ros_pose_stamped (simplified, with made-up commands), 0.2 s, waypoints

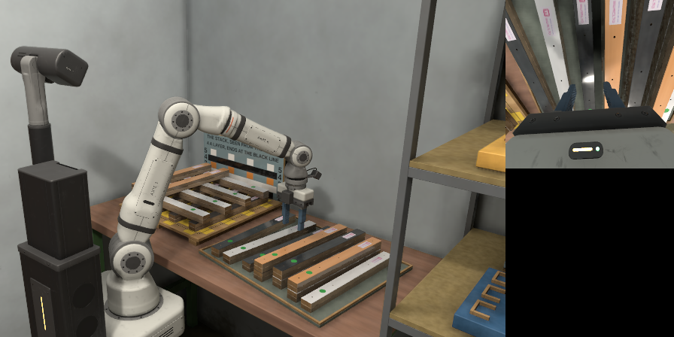R 459 -287 111, 0 1 -100, -21 -98 -1, 52. Base. Camera -692 -918 694, 79 54 -30, 57 -82 2
pose: {position: {x: 0.4588, y: -0.2868, z: 0.1107}, orientation: {x: -0.994, y: 0.105, z: 0.002, w: 0.005}}
gripper: {position: 0.0522}
base: {forward: 0.0000, left: 0.0000, turn_left: 0.000}

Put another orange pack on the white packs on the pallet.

pose: {position: {x: 0.4493, y: -0.3361, z: 0.0897}, orientation: {x: -0.993, y: 0.114, z: 0.002, w: 0.003}}
base: {forward: 0.0001, left: 0.0000, turn_left: 0.000}
